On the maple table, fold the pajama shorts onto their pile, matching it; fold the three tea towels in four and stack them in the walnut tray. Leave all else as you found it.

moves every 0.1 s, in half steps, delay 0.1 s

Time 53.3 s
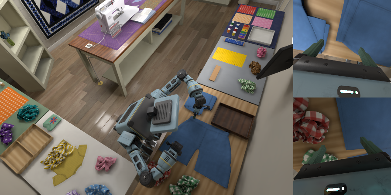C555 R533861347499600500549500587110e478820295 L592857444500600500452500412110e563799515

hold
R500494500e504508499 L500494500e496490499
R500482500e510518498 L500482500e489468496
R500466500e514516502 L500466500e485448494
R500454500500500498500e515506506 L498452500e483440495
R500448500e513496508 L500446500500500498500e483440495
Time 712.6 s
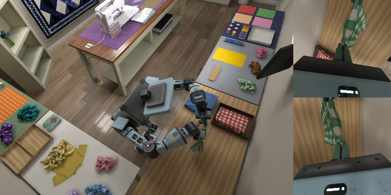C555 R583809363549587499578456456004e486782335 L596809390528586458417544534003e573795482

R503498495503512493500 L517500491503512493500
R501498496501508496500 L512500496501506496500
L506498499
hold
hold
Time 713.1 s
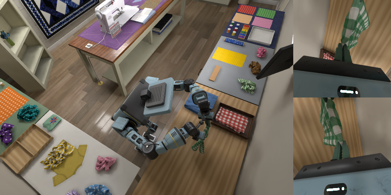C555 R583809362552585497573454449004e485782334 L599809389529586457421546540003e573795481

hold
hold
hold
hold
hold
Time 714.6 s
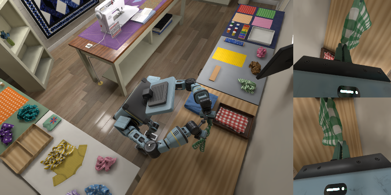C555 R588809365553585497573454449004e490782337 L604809391529586457421546540003e577795484

B514523501
B516525500
B518528500
B519530501
B520532501
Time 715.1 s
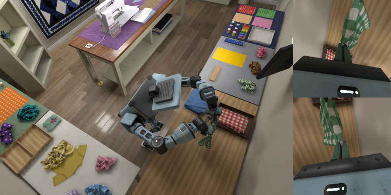C555 R601809372553585498573454449004e503782344 L617809399529586458421546540003e590795491

B521534500
B522536500
B522537501
R500500500 B523538501
B524539500
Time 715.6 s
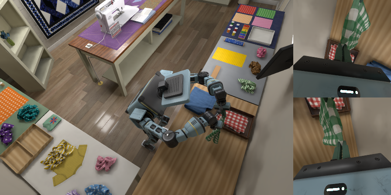C555 R623809385553585498573454450004e527782358 L639809411529586458421546540003e614795505

B524539500
B524539501
B524539501
B524539501
B524539500
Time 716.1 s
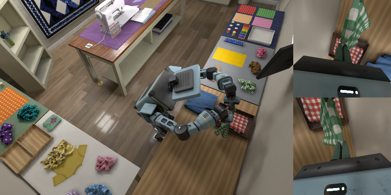C555 R644809398553585498573454450004e549782370 L660809424529586458421546540003e635795518

B524538500
B523536501
B521535501
B520533500
B519531500
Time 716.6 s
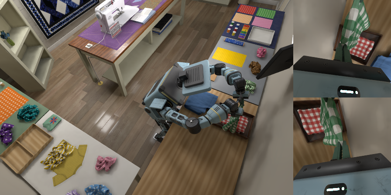C555 R665809409553585498573454450004e569782381 L681809436529586458421546540003e655795529

B518529501
B516527501
B515524500
B513521500
B511518500
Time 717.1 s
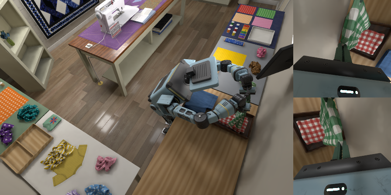C555 R680809418553585498573454450004e584782390 L696809445529586458421546540003e669795538

B509515500
B508512500
B506509501
B504506501
hold
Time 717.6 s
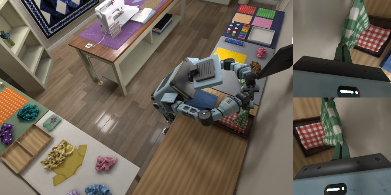C555 R688809422552585498573454450004e590782393 L703809449529586458421546539003e676795541

hold
hold
hold
hold
hold
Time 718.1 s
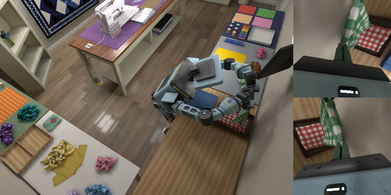C555 R687809422553585498573454450004e590782393 L703809449529586458421546539003e676795541

hold
hold
R500500500 L500500500
hold
hold
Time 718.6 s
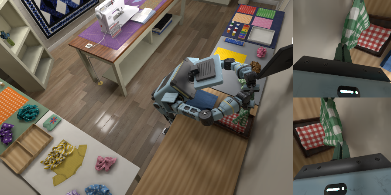C555 R688809422553585498573454450004e590782393 L703809449529586458421546539003e676795541

hold
hold
hold
hold
R504504497 L504504497500500498500
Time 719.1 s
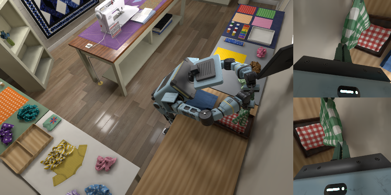C555 R688809423553585498573454450004e590782393 L703809449529586458421546539003e676795541

R511508492498500498500 L509508494498498498500
R518514487497498496500 L517514489497498496500
R526518484495498495500 L524518486495498495500
R531520481495498495500 L528520483495498495500
R533520481495498495500 L530520483495496495500
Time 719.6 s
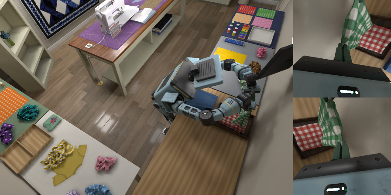C555 R692813420555584496573450452004e592785394 L707812446532584456421550537003e676798540

R533516481495498495500 L530518483495496493500
R531514481495500495500 L530514483495496493500
R531510481495500495500 L530508483495498495500
R533506481495498495500 L530506483495498495500
R535504480495498495500 L532504483495496495500
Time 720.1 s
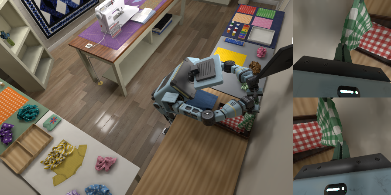C555 R701816414559581494571445456004e597789397 L716816442537580453423555532003e676800537

R537504480495498495500 L534504482495496495500
R537504480495498497500 L534504482495496497500
R535504480495498497500 L534504482495496497500
R532502483497498496500 L530502485495496495500
R528502485497498496500 L524500486
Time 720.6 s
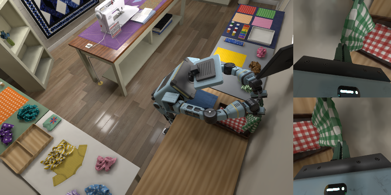C555 R711818409561579492570441459004e603792403 L724818437542577451424559527003e674802531

R520500489497498496500 L517500491497498496500
R513500492497500496500 L511500494
R506500497 L506500497
hold
hold
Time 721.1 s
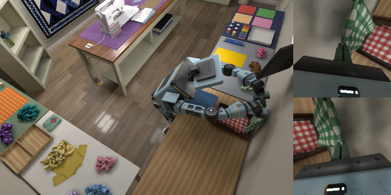C555 R715818407563577491569439461004e605793405 L728818435544575451425561525003e673802528

hold
hold
hold
L502500502
hold
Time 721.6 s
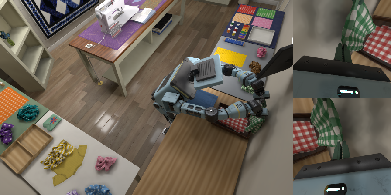C555 R715818407563577491569439461004e605793405 L728818435544575451425561525003e673802528

hold
hold
hold
hold
hold
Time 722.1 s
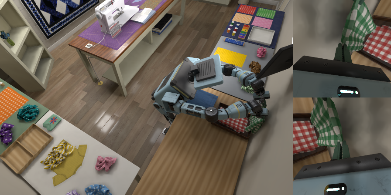C555 R715818407563577491569439461004e605793405 L728818435544575451425561525003e673802529

hold
hold
hold
hold
hold
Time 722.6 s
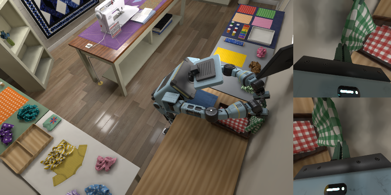C555 R715818407563577491569439461004e605793405 L728818435544575451425561525003e673802529

hold
hold
hold
hold
R500504500 L500504500
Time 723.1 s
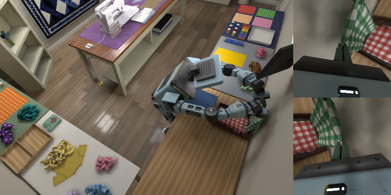C555 R715818407563577491569439461004e605793405 L728818435544575451425561525003e673802529

R498512500 L498512500
R496520501 L496520501e506506511
R494524501500502500500 L496526501500502500500e506508511
R492526503502502500500 L494526503
R490526504502502500500 L492526503502502500500
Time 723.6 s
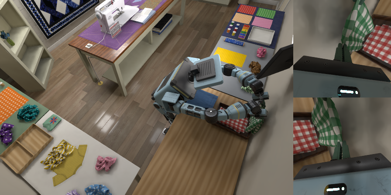C555 R714822407563577491568439460004e603795402 L727822435544575450425561526003e675804531

R487522506502502500500 L491522506
R483520507 L487520508502502500500
R478518512502502502500 L482518511502504502500
R474516514504502501500 L478518512504504501500
R472516515505502503500 L476518514504504501500
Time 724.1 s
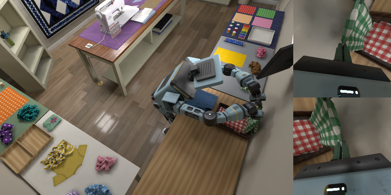C555 R709828410563577491568440458004e599796396 L724828437542576451425560529003e677807535

R470520515 L474520514505502503500
R468524517503502504500 L472522517503502504500
R468526517503502504500e479496481 L470526517503502504500
R467528519505502503500 L469530519505502503500
R465530520505502503500 L467532519505504503500e506510525
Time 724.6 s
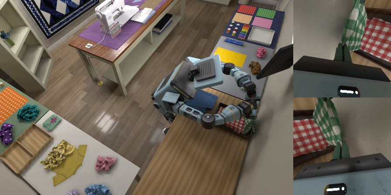C555 R701834414561579492569443455004e595796391 L716834441539579452424557532003e678811541

R462532518503500504500 L464532518503504504500e506506523
R461534520503500504500 L465534520503502504500
R461536520503502504500 L463536520505502503500
R461536522503502506500 L463536520505502503500
R463534520503500506500 L465534520505502503500
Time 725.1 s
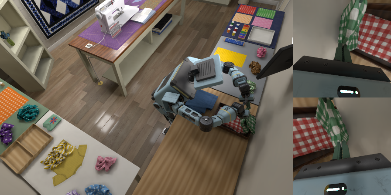C555 R692842419559581494569446453004e591797387 L708842446536581454424554535003e680813547

R465534520503500506500 L467534519503502506500
R466534518503500504500 L467534519503502506500
R466532518503500504500 L468532517503502504500
R466530518503500504500 L468532517505502503500
R466530518503500504500 L468530517505502503500
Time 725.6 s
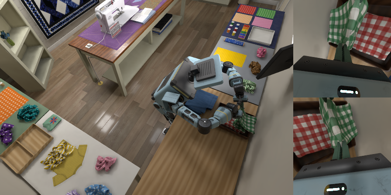C555 R683852424555583496571450451004e588800384 L698851451532584456422550538003e680818552

R466532518503500506500 L468532517503502504500
R468532517503500506500e495506495 L469532519503502504500
R470530517503500504500e495506495 L470530517503502506500
R470530517503500504500e495508495 L470530517
R468532515503500504500e497510496 L470532517503500504500
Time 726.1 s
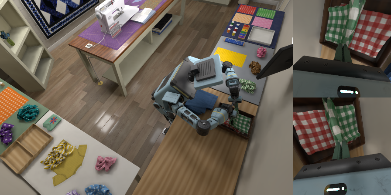C555 R674860429552585498573454450004e586802382 L690860456529586457421546540003e680821556

R470530515503500506500 L472530517505500503500
R472526515503500504500 L472526515505502505500
R472528515503500504500 L472530515503502506500e500506510
R472528517503500506500 L472528517503502504500
R472530517503500506500 L472528517503500504500
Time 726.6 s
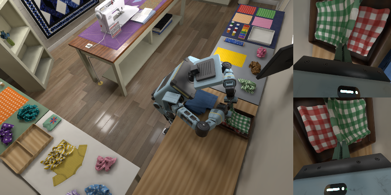C555 R666868433549587500575458449004e585805380 L682868460525588460420542542003e680825559

R470530517503500506500 L470530517503500506500
R470530515503500506500 L470532517503500506500
R470530515503500506500 L472530517503502506500
R472530517503498506500 L472528517503502506500
R476526514 L476526516503500506500
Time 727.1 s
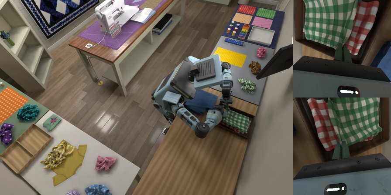C555 R657877438544590502577463448004e585810379 L674877465520590462418537544003e679829562

R480522511503500504500e502506502 L480522513503500504500
R485516508 L485516508
R489508506500500502500 L489510506502500502500
R494504503 L494504503
hold
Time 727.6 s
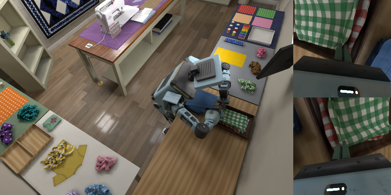C555 R653881441542591504578466448004e585811379 L670881467518591463417535544003e679831563

hold
hold
R498504502500500498500 L498504502500500498500
R496508503499500496500 L496510503497500496500
R494512503497500494500 L495512505497500494500
R494510503497500494504 L494510503497500494510
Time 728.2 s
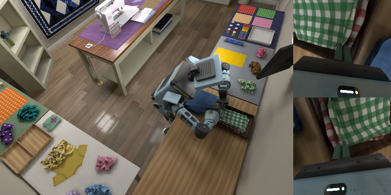C555 R653883441544590503577464448004e585813379 L669883468520590462418536544003e679833563

R496506503497500496500 L498506502497500496505
R500502500500502498514 L500502502498500498511
R502500500500500500500 L500500500500500500500
L500500500
hold
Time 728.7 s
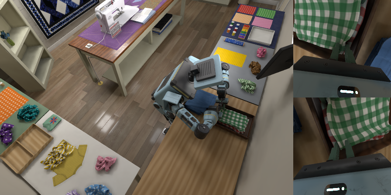C555 R652884442546589502577462448019e585813379 L668884468522589461419539543019e679833564

R500500500500500500507 L502500500500500500507
R500498500 L502498500
R500496500 L500496500
R498492500 L498492500
R496486503 L496486501
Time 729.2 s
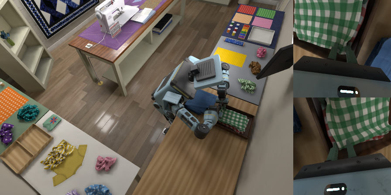C555 R652883442546589502577462448026e585813379 L669883468522589461419539543026e679833564

R494478503 L494476503
R493470505500500500503 L491470506500500500503e504476501
R491464506 L491464506e504474501
R487460506 L489460506
R487454506e494464501 L487454506
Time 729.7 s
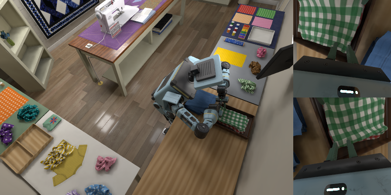C555 R651877443546589502577462448029e584809379 L667877469522589461419539543029e679829564

R485446508500500500505 L485448508500500500506
R482436511 L482436511
R478430512500500500504 L480428511500500500503
R479428509 L480428511
R481434509 L481434509
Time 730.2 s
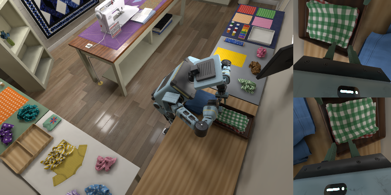C555 R646861445546589502576461448038e581800379 L662861472522589461419539543038e680821564

R487450508e491466506 L487450506
R491468506 L490468504
R496484503 L496484503
R498496500500500500503 L500496500502500500503
L500500500
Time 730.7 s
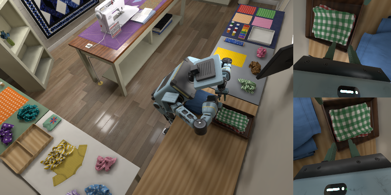C555 R643849447546589502576462448039e578793379 L659849474522589461419539543038e680815563

L500500500500500500500
hold
L500500500
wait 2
L503498504500498500500
L506494511500494502500
